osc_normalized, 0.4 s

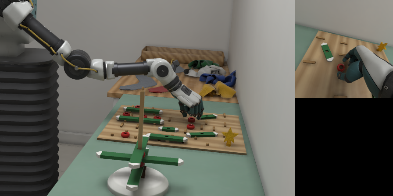R 713 -177 35, 15 31 -94, 90 -44 0, 23, tips 15 20 124, 15 73 126, 7 43 75, -10 40 66, -22 39 59. Base. Camera 455 -1664 513, 5 96 -27, 100 -4 5

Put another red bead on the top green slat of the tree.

[0.001, -0.003, -0.053, 0.000, 0.000, 0.000, 0.52, 0.000, 0.000, 0.000, 0.000, 0.000, 0.000, 0.000, 0.000, 0.000, 0.000, 0.000, 0.000, 0.000, 0.000, 0.000, 0.000, 0.000, 0.000]
